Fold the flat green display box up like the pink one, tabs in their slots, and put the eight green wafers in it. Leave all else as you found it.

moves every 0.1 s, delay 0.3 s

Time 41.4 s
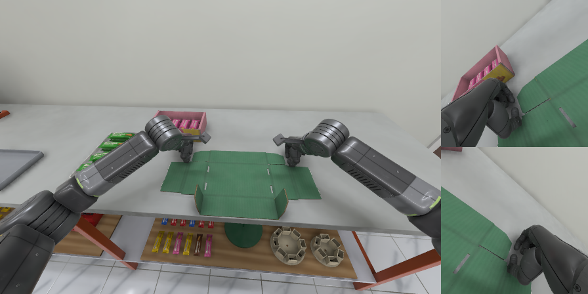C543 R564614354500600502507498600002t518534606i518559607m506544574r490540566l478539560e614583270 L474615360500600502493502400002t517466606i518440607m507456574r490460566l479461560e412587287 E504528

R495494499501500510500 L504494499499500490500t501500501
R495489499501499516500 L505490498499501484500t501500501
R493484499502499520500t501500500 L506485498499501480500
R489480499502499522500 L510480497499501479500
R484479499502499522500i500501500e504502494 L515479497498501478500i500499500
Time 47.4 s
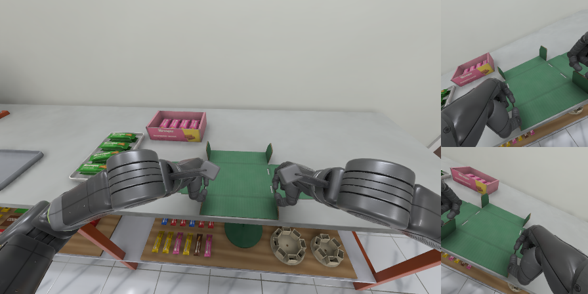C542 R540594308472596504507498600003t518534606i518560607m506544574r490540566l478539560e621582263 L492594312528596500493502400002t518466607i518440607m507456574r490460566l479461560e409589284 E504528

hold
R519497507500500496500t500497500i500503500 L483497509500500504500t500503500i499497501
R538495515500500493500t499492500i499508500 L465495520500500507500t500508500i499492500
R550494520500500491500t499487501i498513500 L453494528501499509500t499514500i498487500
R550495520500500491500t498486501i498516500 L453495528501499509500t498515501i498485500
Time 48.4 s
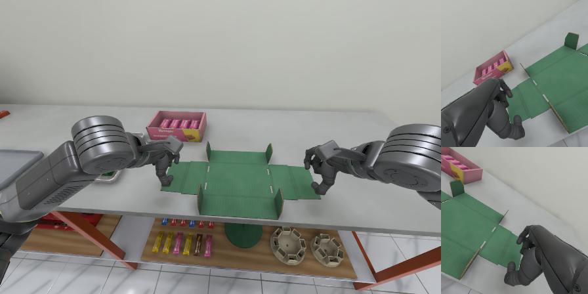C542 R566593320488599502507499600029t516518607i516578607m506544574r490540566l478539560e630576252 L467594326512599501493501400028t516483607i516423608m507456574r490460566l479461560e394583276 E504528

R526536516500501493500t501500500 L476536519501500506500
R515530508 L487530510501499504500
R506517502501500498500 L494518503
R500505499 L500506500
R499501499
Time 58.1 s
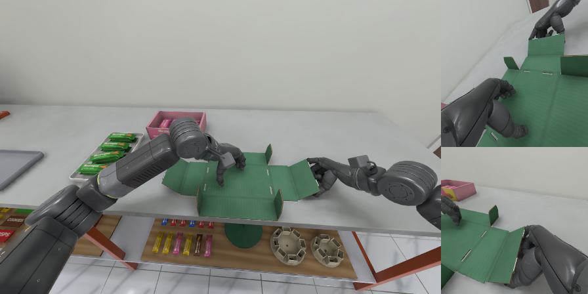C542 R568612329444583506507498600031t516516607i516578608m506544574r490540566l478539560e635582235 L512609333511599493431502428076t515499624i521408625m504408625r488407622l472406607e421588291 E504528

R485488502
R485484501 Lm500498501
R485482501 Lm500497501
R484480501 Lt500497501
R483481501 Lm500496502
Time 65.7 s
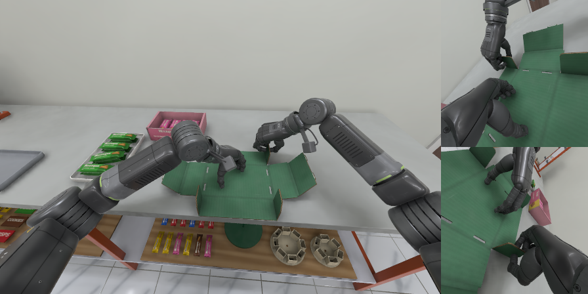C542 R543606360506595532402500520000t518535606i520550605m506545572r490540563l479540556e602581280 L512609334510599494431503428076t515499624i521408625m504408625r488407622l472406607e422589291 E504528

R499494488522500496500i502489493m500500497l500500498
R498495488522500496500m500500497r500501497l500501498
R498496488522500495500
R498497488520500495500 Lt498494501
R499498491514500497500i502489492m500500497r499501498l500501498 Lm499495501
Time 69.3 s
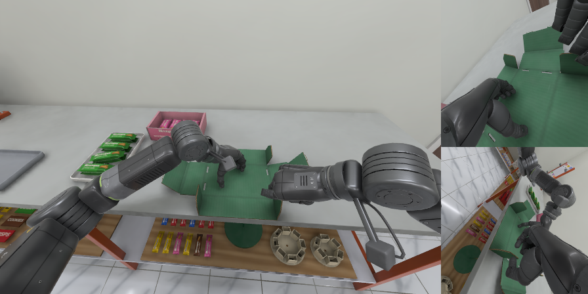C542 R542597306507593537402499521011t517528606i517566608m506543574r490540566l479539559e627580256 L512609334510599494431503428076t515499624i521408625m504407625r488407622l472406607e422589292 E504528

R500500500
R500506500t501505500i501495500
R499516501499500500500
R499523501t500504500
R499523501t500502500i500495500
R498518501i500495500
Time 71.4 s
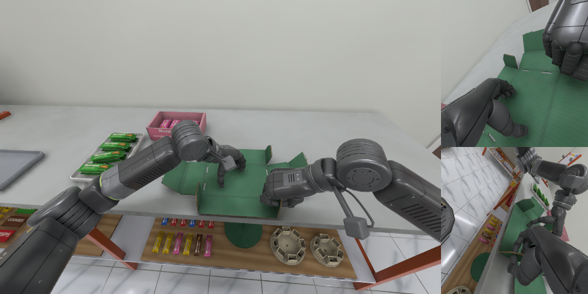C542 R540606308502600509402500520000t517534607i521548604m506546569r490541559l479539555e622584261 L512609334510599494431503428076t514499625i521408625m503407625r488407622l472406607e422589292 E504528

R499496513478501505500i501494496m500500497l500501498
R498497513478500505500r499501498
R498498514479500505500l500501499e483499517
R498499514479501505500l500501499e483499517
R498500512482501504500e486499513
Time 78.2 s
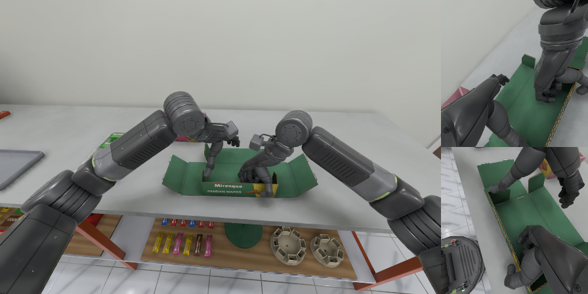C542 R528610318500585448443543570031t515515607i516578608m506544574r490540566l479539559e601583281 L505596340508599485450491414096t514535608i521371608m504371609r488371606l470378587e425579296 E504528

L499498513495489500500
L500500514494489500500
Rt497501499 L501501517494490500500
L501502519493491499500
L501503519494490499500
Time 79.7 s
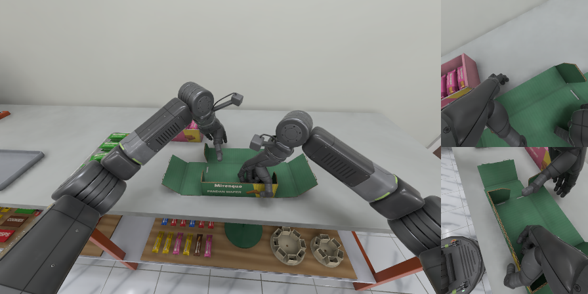C542 R527610318500586448443542570031t516515607i516578608m506544574r490540566l479539559e601583280 L505603354524590463493464407096t515536606i521370607m504370608r488369605l470376584e436578299 E504528

L499480473502500499500
L500486474505500497500
L500493474507500496500m501504502r501503502
R501507499 L501498475508500495500i501503502m501505503r501504502
L500505477511500494500i501504503m501506504r501505503
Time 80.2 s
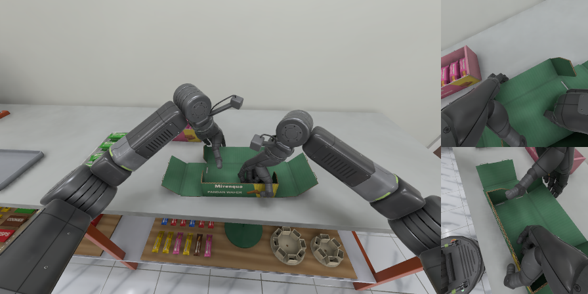C542 R528610317500586448442542570031t516515607i516577608m506544574r490540566l479539559e601583280 L504599342526590465495465406096t515536606i521368606m503366606r487366603l470376584e429579297 E504528

Ri499502500 L500511481514500493500i501505503m501506504r500505503
L500514486516500492500i500506504m501505503r500505503
Rt497502499 L500514490516500492500
L500512494511501494500i500506504m500504502r500504503l500499499
L501508496
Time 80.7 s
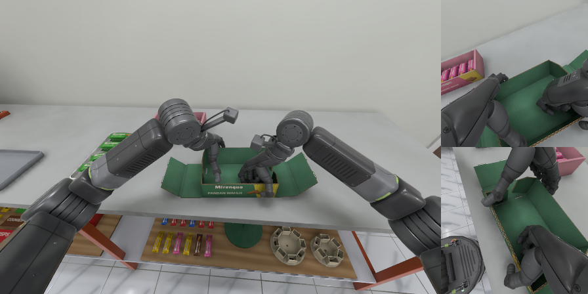C542 R528610318500586448442542570031t516515607i516578607m506544574r490540566l479539559e601583280 L504599334535593485494487401096t515536606i522368605m504369608r488368603l470375584e418587290 E504528

Li499505503r499502502
Ll500501501
Rt498501500 Lm500501500r499501501
R502506500498498500500 Lt499495506i500501501r500499500
R503503501499495501500i499502501 L501503498t499489510i500500501m500499500
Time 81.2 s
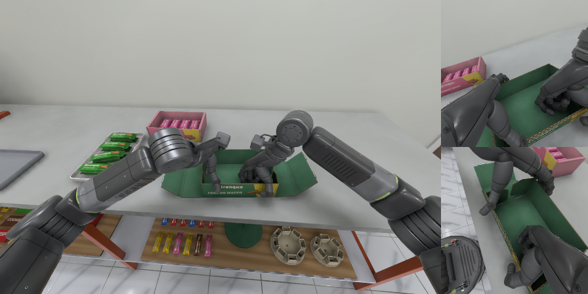C542 R528610318500586448442542570030t515516607i516578607m506544574r490540566l479539559e601583281 L504601333541591498494501400096t516537605i522370607m504372609r488371605l469374582e415591287 E504528

R504498501500492503500 Lt499488510r500499499
R503491500503492505500 Lt498494505i500502501r500501500
R502480496506493507500t498500500 Lt497500498i500505503m500503501r500502501
R501468492509493509500i500499499 Lt496500498r500501501
R503460491512491509500t501499500e515488493 Ll500501502
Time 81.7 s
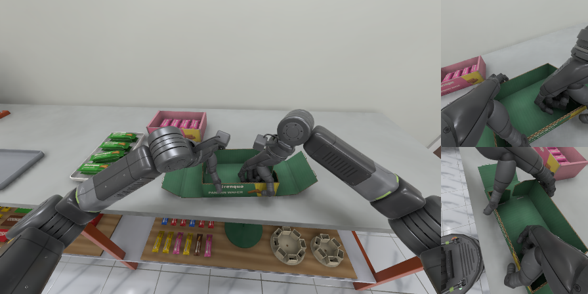C543 R529609318502587450436539566030t515517607i516580608m506544574r490540566l479539559e601583280 L504601332541591497493500400096t518533611i521369606m504370609r488369604l469374582e415591287 E504528

R509456494514490509500t502499500 L501503498500500500500m500501501
R518459498515490507500 Lt498495504
R526467504515490506500
R525477506513491504500
R516488505
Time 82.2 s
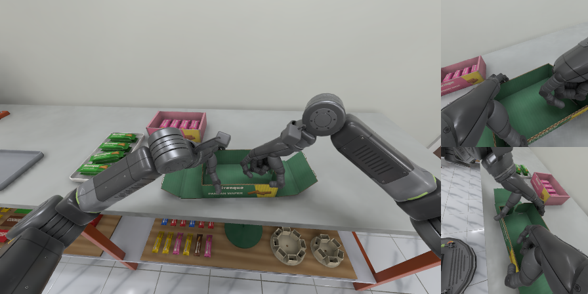C542 R532592316495595468423517561031t515516607i516579607m506544574r490540566l479539559e609578276 L504601333541591498494500400096t517536607i521370607m504371609r488370605l469374582e415591286 E504528

hold
R500500500500499500500
hold
hold
hold
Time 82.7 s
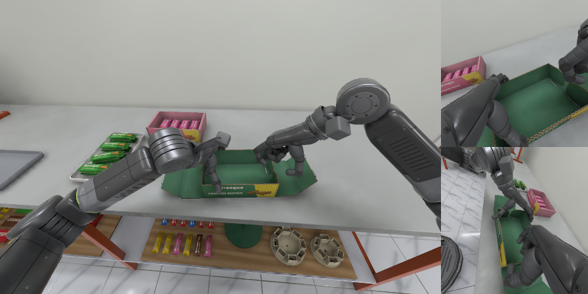C542 R538586319494598479418507556031t515516607i516579607m506544574r490540566l479539559e613577273 L504601333541591498494500400096t517535608i521370607m504371610r488370605l469374582e415591287 E504528

hold
hold
R499499498
hold
R500499498
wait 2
Lt498496502
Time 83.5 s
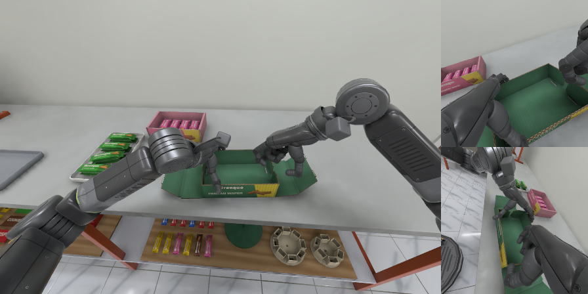C542 R538586318494598479417507556031t515516607i516579607m506544574r490540566l479539559e613577273 L504601333541591498494500400096t517535608i521370607m504371610r488370605l469374582e415591287 E504528

Rt501499503i500502505m500500503
Rt502492511i501510513m499504520
Rt500483516i502521516m498519540
Rt499476513i507523511m499549546
Rt500481506i506515504m501558531
Ri506505500m502540511
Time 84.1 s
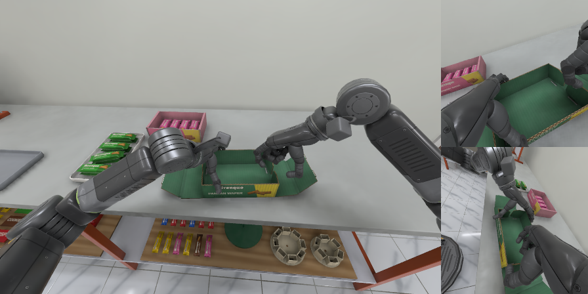C542 R538586318494598479417507556045t517508618i516590620m505547594r490540566l479539559e613577273 L504601333541591498494500400096t516535607i521370607m504371610r488370605l469374582e415591287 E504528

Rt499496499i503501500m502521501
hold
R501499499t498502500i500499500m500497500
R510498500504499502500t499508501i500492501m500489500 L500503500500502500500
R522497502508496505500t500512501i500488501 L500503500500503500500
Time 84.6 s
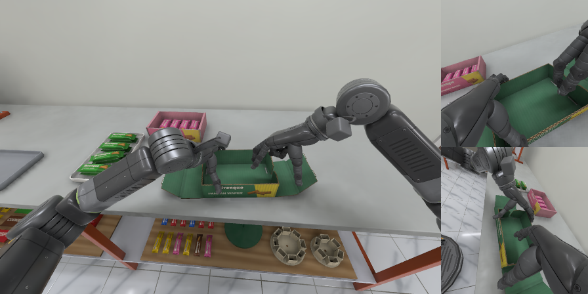C542 R538586318494598479417507556096t516489623i524605625m507605626r490540566l479539559e613577273 L504601333541591498494500400096t516535607i521370607m504371610r488370605l469374582e415591287 E504528

R531496503510495507500t500514501i500488500m500489500 L501503501500504500500
R534496503510494507500t500512500i500490500m500489500 L501503501500504500500
R533496503511494506500t500511500i500490500m500488500 L500503502500504500500
R532496503511494506500t500512500i500489500m500488500 L500503502500504500500
R532496503511494506500t500511500i500489500m500488500
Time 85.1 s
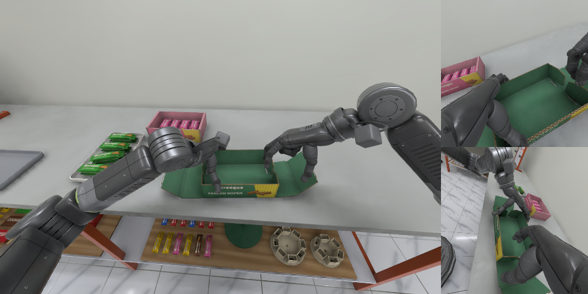C542 R548585320487599490414494551071t515504625i524590626m506589626r490540566l479539559e620579265 L504601333540591496491500400096t517535607i521370607m504372610r488370605l469374583e414591287 E504528

R533497503510494507500t500510500i500489500m500488500 L500503500500502500500
R533499503509494507500t500509500i500493500m500494500
R533502504509493507500t500502500i500494500m500496500
R532507504507492507500t500503500i500496500
R532512504506491507500m500497499
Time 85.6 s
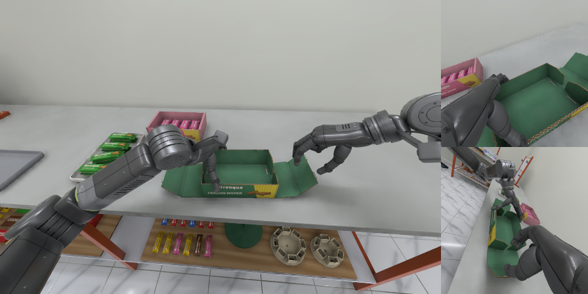C542 R564584322476597505411476539039t515519625i524574626m506572626r490540566l479539559e627582254 L504601333540591495488500401096t517536607i521370607m504372610r488370605l469375583e414591287 E504528

R531517504504490507500t500507499i500496499m500496499r500500498l500500499
R529520504503489507500t500501500i500499500m500499500r501500500l500500501
R520516503502491505500t500501500m500501500
R512509502501494503500r500500501l500500501 L499503500
R505503501i500501500
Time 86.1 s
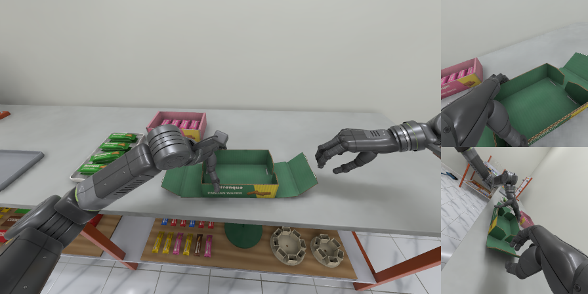C542 R579590325463592509410462523029t515525624i524568625m506568625r490540565l479539559e628586249 L504601333540591495488500401096t517536607i520370607m504372610r488370605l469375583e414591287 E504528

hold
hold
hold
hold
hold
R498498500
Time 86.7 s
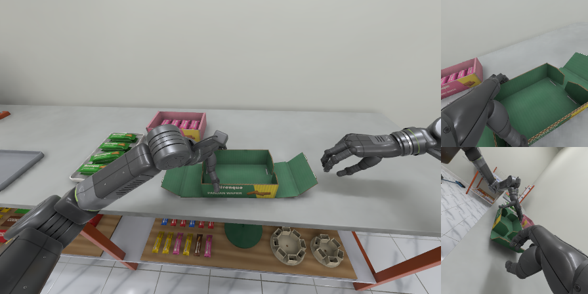C542 R582593326460591508410459518031t515524625i524570626m506570625r490540566l478539560e627587250 L504601333540591495488500401096t517536607i521370607m504372610r488370605l469375583e414591286 E504528

hold
hold
R499498499
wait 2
L500502499t498495504
L500500499
hold
L499499498t498495504
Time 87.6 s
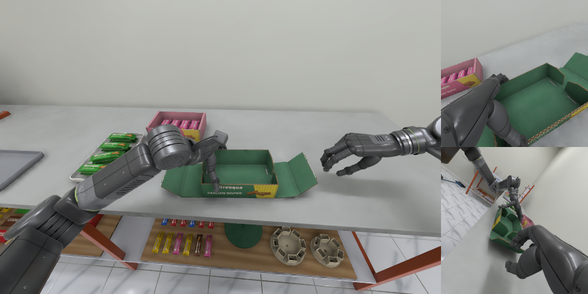C542 R582593326460591508410459518031t515524625i524570626m506570625r490540566l478539560e627587250 L504601333540591495488500401096t517536607i521370607m504372610r488370605l469375583e414591287 E504528

Lt498494504i500504503m500501500
L499499498t498496503i500503502
hold
Li500503502l500501501
hold
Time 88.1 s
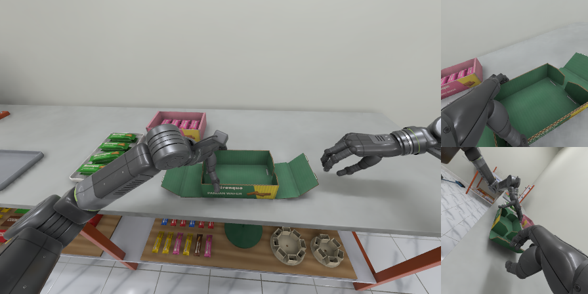C542 R582592325460591508410459518031t515524625i524570626m506570625r490540566l478539560e627587250 L504601333540591494487499401096t517534609i521371608m504372610r488370605l469375583e414591286 E504528

hold
R496521501501499503500e498508497 L499500499t499497502m500501501l500499499
R492540503501497506500e494518496 L499501499
R486542503501497507500
R480523503501497506500
R475508502501496504500 Ll500501501
R472499501501495503500
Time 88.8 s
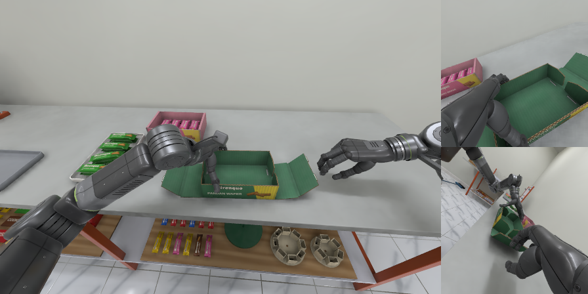C542 R580602326455589508412455516031t515524625i524570626m506570625r490540566l478539560e626592249 L504601333540591494487500401096t517534609i521371608m504372610r488370605l469374583e414591286 E504528

R470492501501494501500
R469486502500493500500
R469481503500493500500
R469478503500492500500
R470477502500493500500m500502501
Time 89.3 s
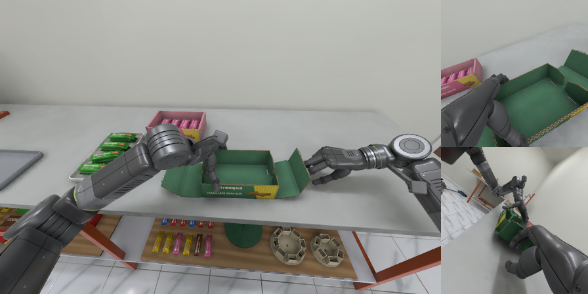C543 R568604327450586505414450508031t515524625i524570626m506569625r490540566l478539560e620595254 L504601332540591494487500401096t517534608i521371608m504373610r488370605l469375583e414591286 E504528

R471477502500494499500
R472478501m500503501
R471480500i501503500
R471488500e492497510
R472495500
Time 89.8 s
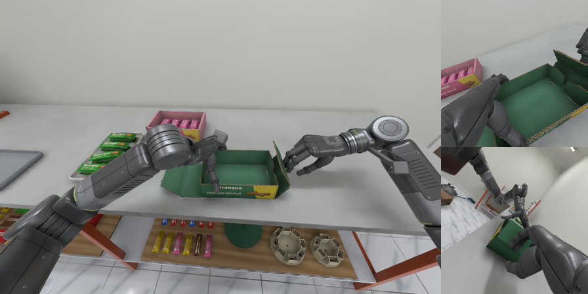C543 R554594328450587499413450499030t515524625i523568625m506569625r490540566l478539560e614593264 L504601332540591494487500401096t517534608i521371608m504373610r488370605l469375583e414591286 E504528

R482498500
R492499499500500501500i499499500
hold
hold
hold
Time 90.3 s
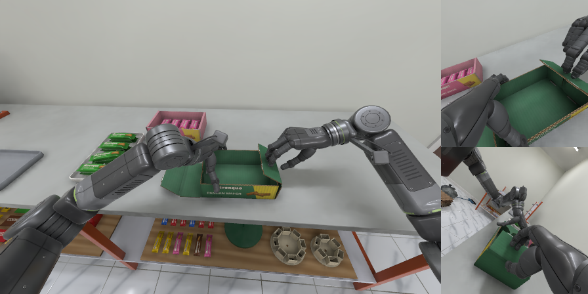C543 R543590329450587499413450499032t515524625i524571625m506570625r490540566l478539560e611592267 L504601332540591494487500401096t517534608i521371608m504373610r488370605l469375583e414591286 E504528

hold
hold
R500500499m500500501
Lt500496503
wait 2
R501505498500500503500
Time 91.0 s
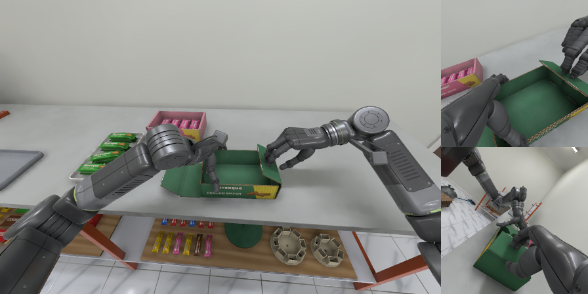C542 R543590329450586499414450498032t515524624i523570625m506571626r490540566l478539560e611593267 L504601332540591494487500401096t517534608i521371608m504373610r488370605l469375583e414591286 E504528

R502511497500500507500m500500499
R500515497
R496513499500500502500
R491509499500500495500
R489505500500500488500m500498500 Lt500497502l500501501
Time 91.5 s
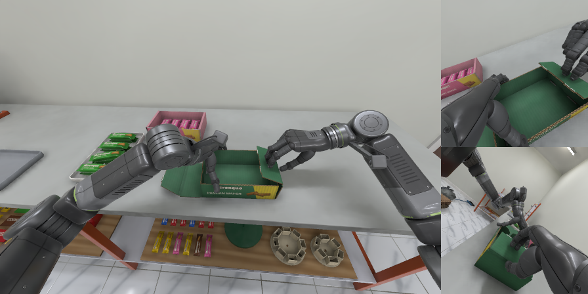C542 R544593328445583499417445499032t515524624i523570625m506571626r490540566l478539560e611596265 L504601332540591494487500401096t517534608i521371608m504373610r488370605l469375583e414591286 E504528

R491501499500500484500
R493501499500500482500m500497500
R495503499500500481500
R494506499501500480500
R495509499501500483500
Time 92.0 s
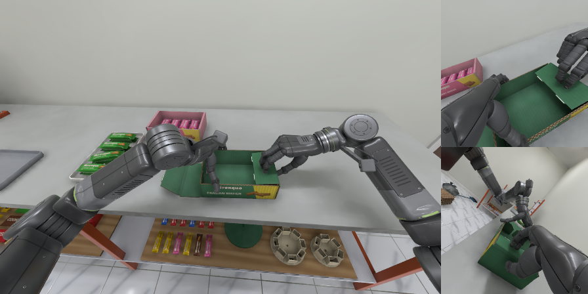C542 R541596328457590499410457499032t515523625i523570625m506571625r490540566l478539560e610593268 L504601332540591494487500401096t517534608i521371608m504373610r488370605l469376584e414591286 E504528

R497511499500500488500m501499500
R502509500500500497500
R505506501500500504500
R505503501t500502499
Rt500501500m499499500
